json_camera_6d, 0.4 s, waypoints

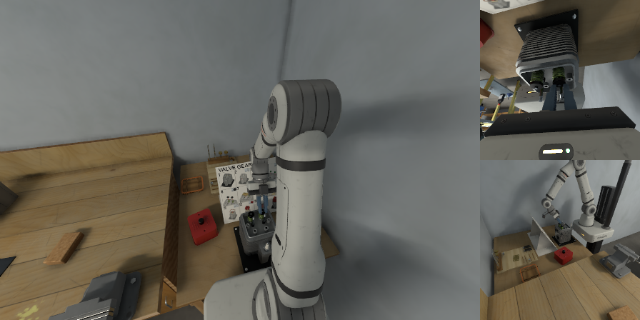R 94 203 657, 8 99 10, 99 -9 12, 13. Base. Camera 785, 0 -77 -64
{"arm": {"position": [0.094, 0.203, 0.657], "rotation": [-0.130, -0.094, 0.987, 0.988, -0.091, 0.122], "gripper": 0.013}, "base": [0.000, 0.000, 0.000]}

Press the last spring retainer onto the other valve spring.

{"arm": {"position": [0.094, 0.211, 0.663], "rotation": [-0.130, -0.093, 0.987, 0.988, -0.091, 0.122], "gripper": 0.013}, "base": [0.000, 0.000, 0.000]}
